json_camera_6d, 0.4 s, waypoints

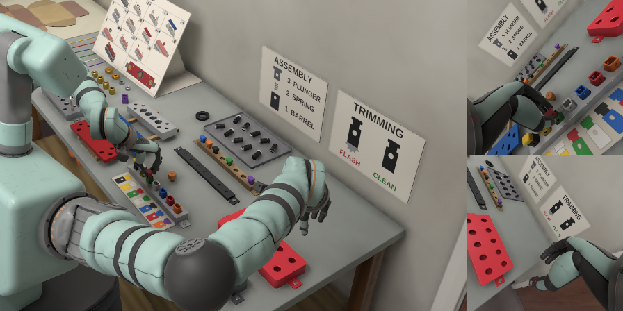R 153 133 1071, -2 80 59, 56 -48 67, 37, tips 13 14 105, 18 65 105, 3 64 106. L -218 40 1407, -2 80 59, -81 34 -48, 11, tips 12 -26 104, 17 -49 105, 3 -50 105. Base. Camera 934, 3 -80 -60
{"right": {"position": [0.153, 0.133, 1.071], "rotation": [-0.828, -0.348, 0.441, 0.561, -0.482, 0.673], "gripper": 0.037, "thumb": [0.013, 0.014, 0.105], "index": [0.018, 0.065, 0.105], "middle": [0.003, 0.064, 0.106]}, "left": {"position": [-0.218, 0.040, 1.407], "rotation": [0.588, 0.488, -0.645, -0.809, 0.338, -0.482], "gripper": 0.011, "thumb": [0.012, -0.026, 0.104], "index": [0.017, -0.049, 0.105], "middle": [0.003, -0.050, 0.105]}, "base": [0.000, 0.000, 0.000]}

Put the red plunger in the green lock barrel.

{"right": {"position": [0.153, 0.133, 1.071], "rotation": [-0.828, -0.348, 0.441, 0.561, -0.482, 0.673], "gripper": 0.038, "thumb": [0.013, 0.014, 0.105], "index": [0.018, 0.065, 0.106], "middle": [0.003, 0.064, 0.106]}, "left": {"position": [-0.218, 0.043, 1.409], "rotation": [0.588, 0.487, -0.645, -0.809, 0.338, -0.482], "gripper": 0.000, "thumb": [0.013, -0.033, 0.102], "index": [0.018, -0.044, 0.104], "middle": [0.004, -0.048, 0.104]}, "base": [0.000, 0.000, 0.000]}
